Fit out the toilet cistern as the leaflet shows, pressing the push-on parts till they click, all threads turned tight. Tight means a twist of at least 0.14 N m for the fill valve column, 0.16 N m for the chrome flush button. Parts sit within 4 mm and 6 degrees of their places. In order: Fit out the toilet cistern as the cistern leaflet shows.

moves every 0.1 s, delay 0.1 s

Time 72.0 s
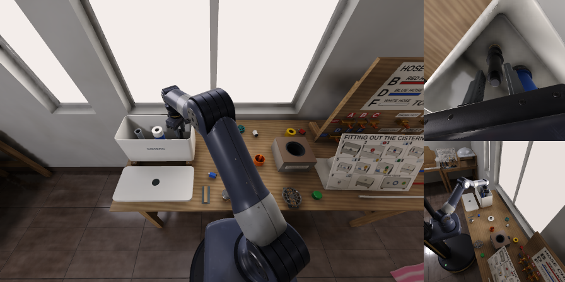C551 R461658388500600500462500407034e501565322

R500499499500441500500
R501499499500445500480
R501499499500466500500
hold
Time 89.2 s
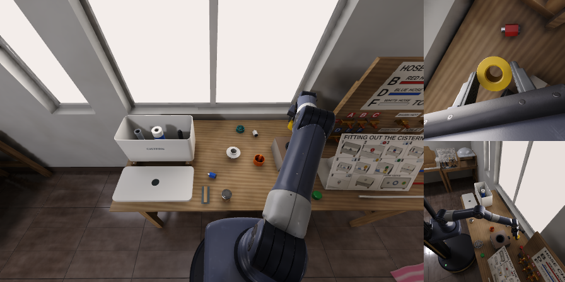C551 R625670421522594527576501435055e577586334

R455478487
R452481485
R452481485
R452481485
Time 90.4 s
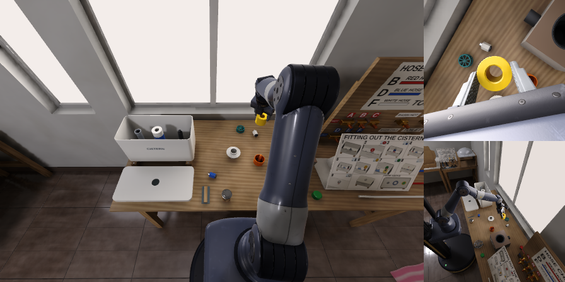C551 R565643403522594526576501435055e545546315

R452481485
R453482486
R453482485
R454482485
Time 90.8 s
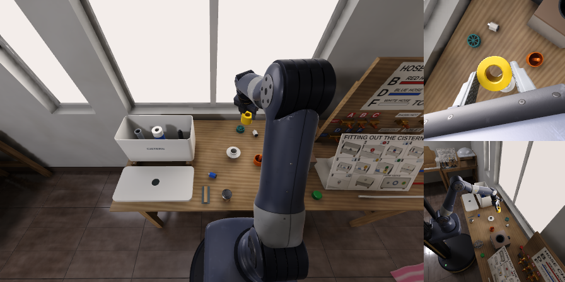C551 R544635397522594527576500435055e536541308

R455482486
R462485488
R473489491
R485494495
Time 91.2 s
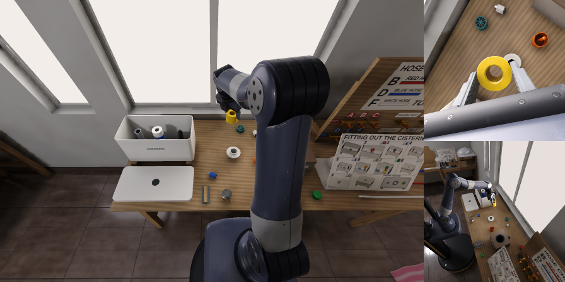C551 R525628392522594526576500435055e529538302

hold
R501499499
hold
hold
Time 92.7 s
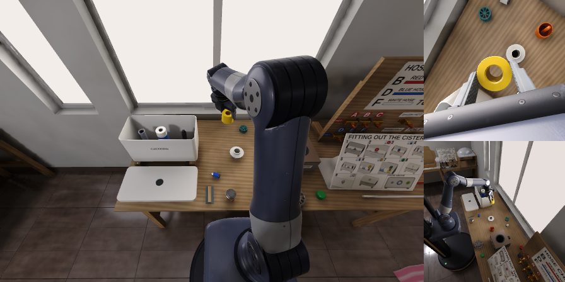C551 R521627391521594526576501435055e529538301

B498556499
B498561500
B497562500
B497560499
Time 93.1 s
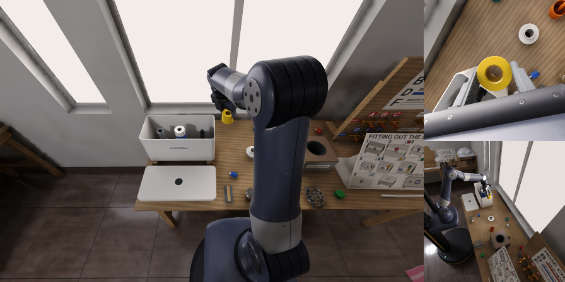C551 R521627391522594526576500435055e531538301

B498554500
B498548500
B499537500
B499525500
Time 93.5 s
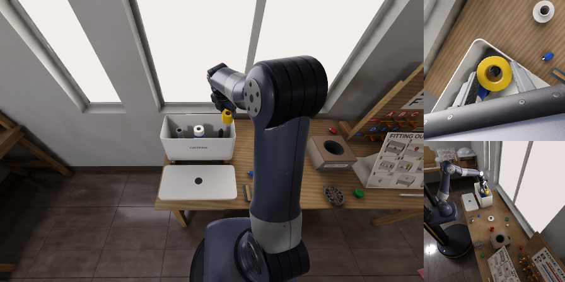C551 R521627391522594526576500435055e530537301

B499511500
hold
hold
hold
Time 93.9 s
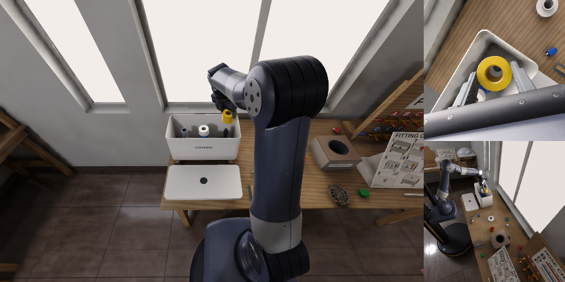C551 R521627391522594526576501435055e528537301

hold
hold
hold
R500511499500495500500
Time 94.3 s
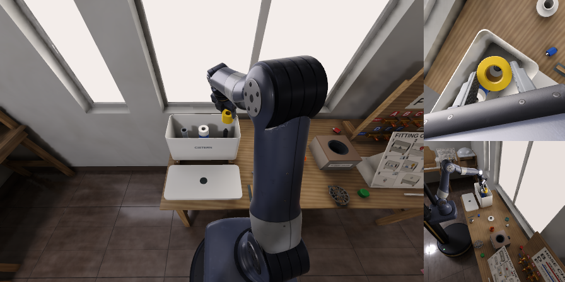C551 R521627391522594526576500435055e528538301

R499522499500489500500
R499525499500488501500
R499521499501490501500
R500512499501494500500
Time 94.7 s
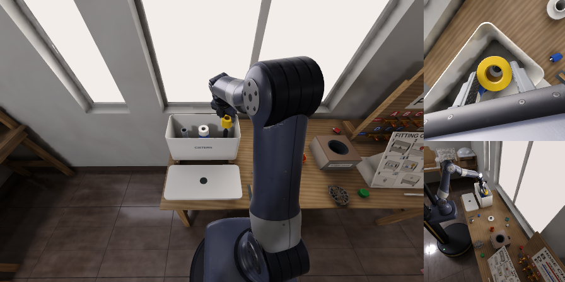C551 R520636391518594529584501446055e528538303

R500503499
hold
hold
R501509499
R501517499499500501500
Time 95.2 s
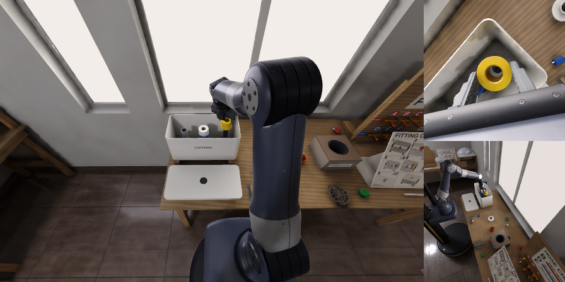C551 R520638391517594530586501449055e528539303

R501518499
R501513499
R501512499
R501512499
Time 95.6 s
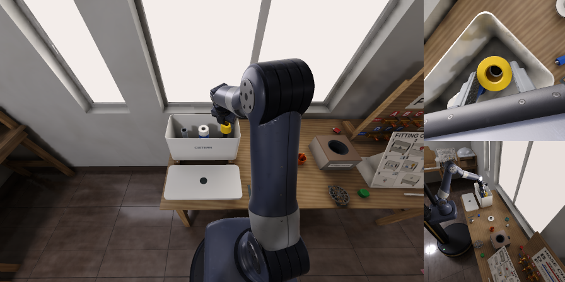C551 R520645390516594529586501449055e527541307

R500519499
R500525499
R500528499
R501528499
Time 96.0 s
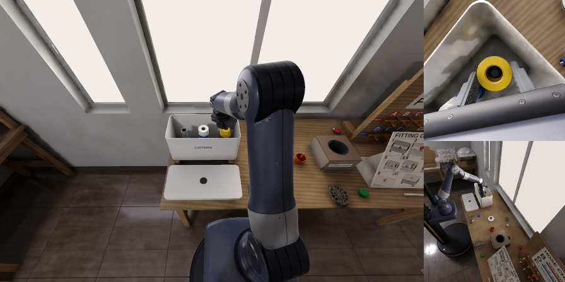C551 R520653391516594529586501449055e526544311

R501523499
R501515499
R500507499
hold
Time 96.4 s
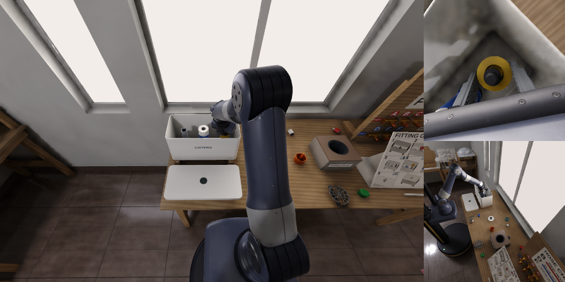C551 R520664390516594529586501449055e525548316

hold
hold
R501500499500500500513
hold
hold
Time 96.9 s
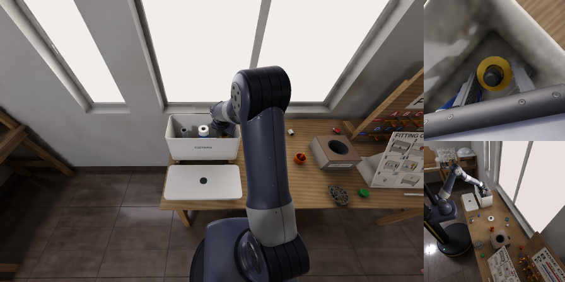C551 R520664390516594529586501449055e524549316

hold
hold
hold
R501483500
R501465500
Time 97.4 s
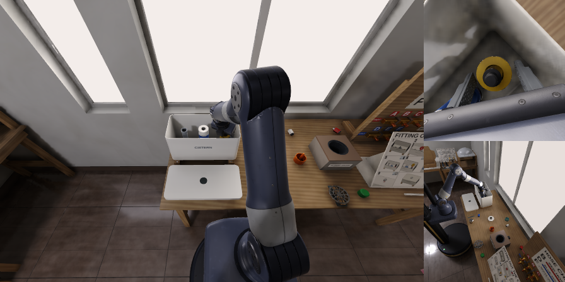C551 R520664390516594529586501449068e524549316

R501451499
R504448497500501500493
R519458492501504500500
R535471488502507500500
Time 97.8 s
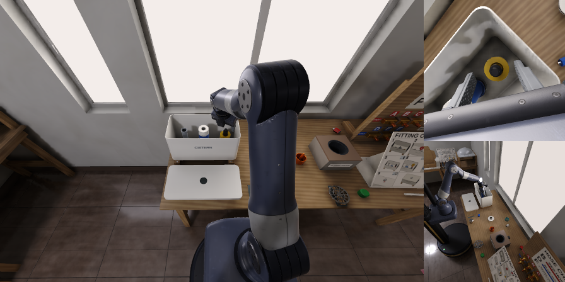C551 R521646390516594529586501449067e527541307

R546489484504509499500
R551502482506509498500
R553508481507509498500
R554509481508509498500
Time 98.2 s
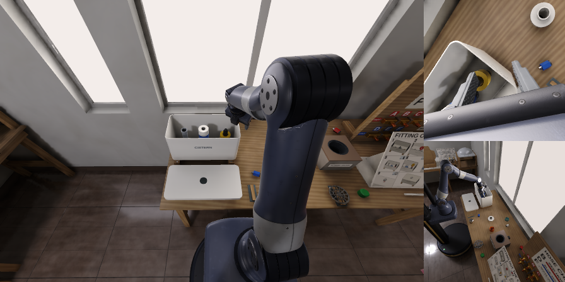C551 R539640384521592533579503439061e534535298

R553508481508510497500
R554508481507510496500
R553509481505510495500
R554510480502511496500
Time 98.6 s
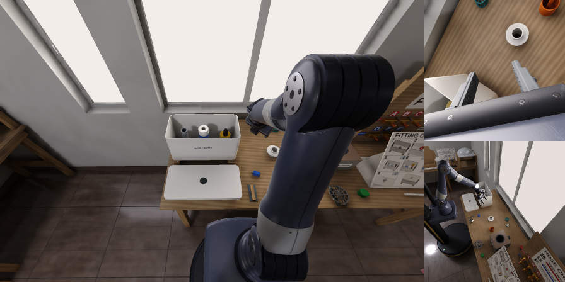C551 R562644376530587539570508429061e541533293

R553510479500512497500
R554510478498512497500
R554509479497512497500
R552509479498512498500
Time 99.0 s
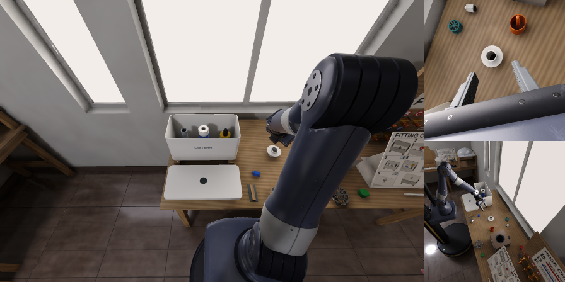C551 R585648366540585534557505418061e548534294

R553509478498512498500
R553509479498512498500
R554510478497513498500
R552509479498513499500
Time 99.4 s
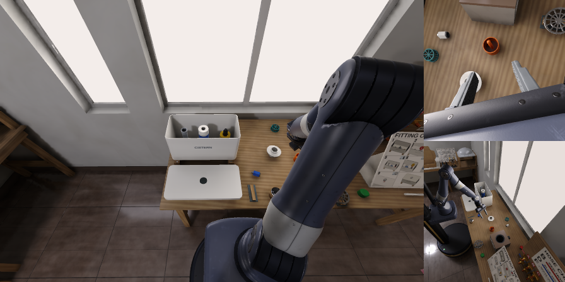C551 R608653357547585523542502409061e558537297

R551509479498512499500
R552510478498512499500
R552510478498512499500
R551509479499512499500
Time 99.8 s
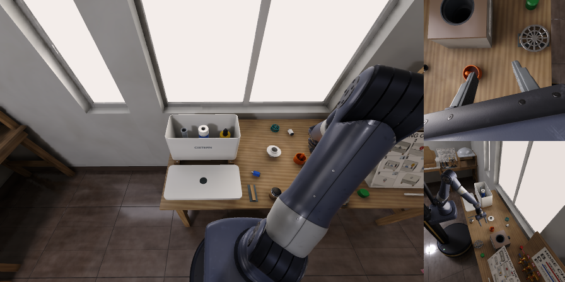C551 R631657348551585511524498403061e569541299

R552509478499512500500
R551509478499512500500
R551509479499512499500
R550509479500512499500
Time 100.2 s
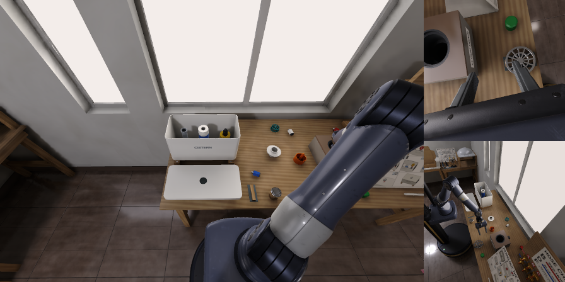C551 R653661338552586500506497400061e582548300

R551510479501511498500
R551512480502510496500
R546520482502509495500
R538529486501507496500
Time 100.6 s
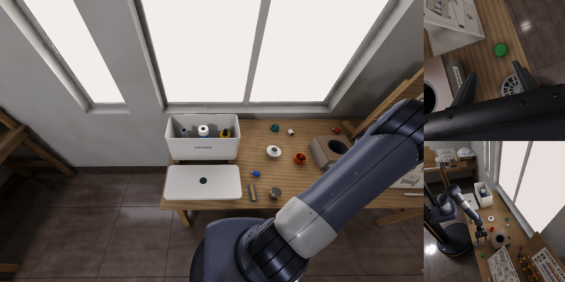C551 R676666329553584493489498401061e595558299

R525532491501504497500
R512528496
R504517499
hold
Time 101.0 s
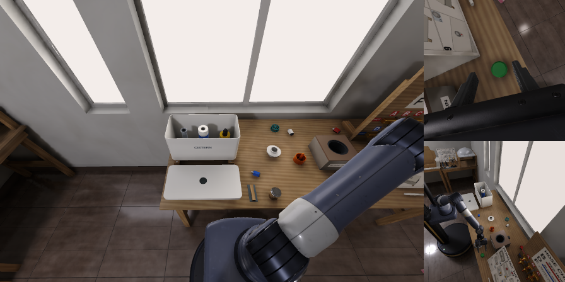C551 R687679324556582490482500402061e605570300

hold
R499499500
hold
hold
R499499500
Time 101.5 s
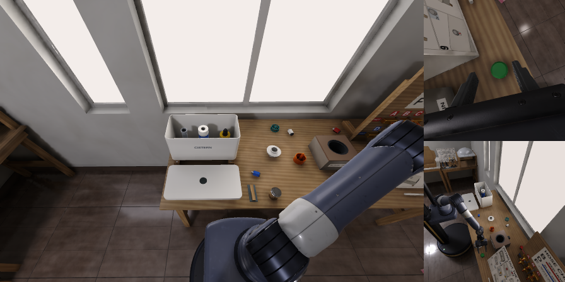C551 R688681325556582490482500402061e606572300

R498499500
hold
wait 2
R501509499
R503520497500501500500
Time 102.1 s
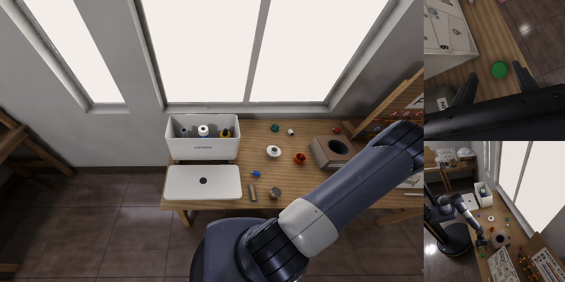C551 R688681325556582490482500402061e605571300

R504525497
R504524497
R504522498
R503519499
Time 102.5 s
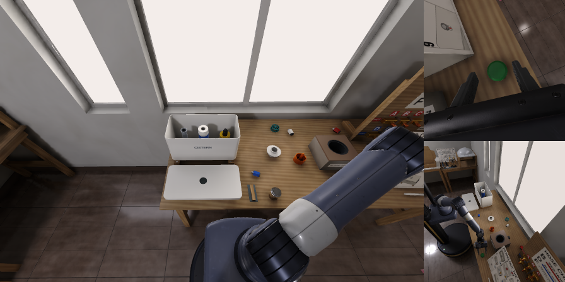C551 R689691324556582489482500402061e609579302

R502517499
R502514499
R501508499
hold
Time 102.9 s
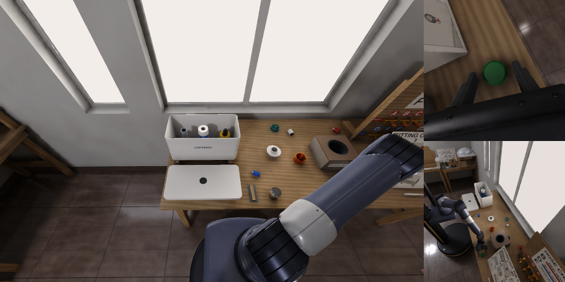C551 R691699323556582489481500402061e612585302

hold
R499499499500500500467
hold
hold
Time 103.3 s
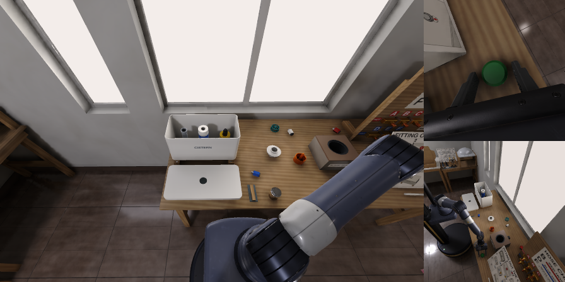C551 R691699323556582489481500402055e612586302

hold
hold
hold
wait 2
R500484500
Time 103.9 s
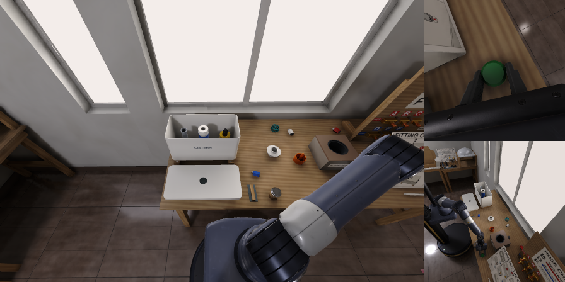C551 R691699323556582489481500402039e612586302

R500468500
R498455500
R495451501502502500500
R483453506508508502500
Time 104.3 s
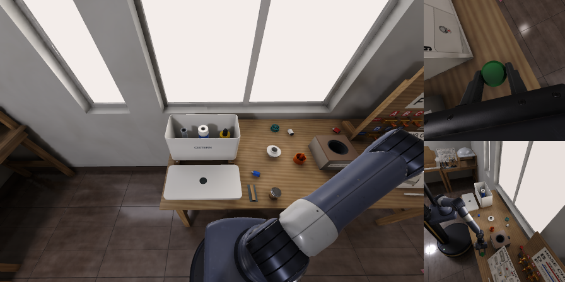C551 R691688323556582490482500402039e609577301

R470462511513515503500
R460472516517521505500
R453481518520525506500
R449485519521527507500
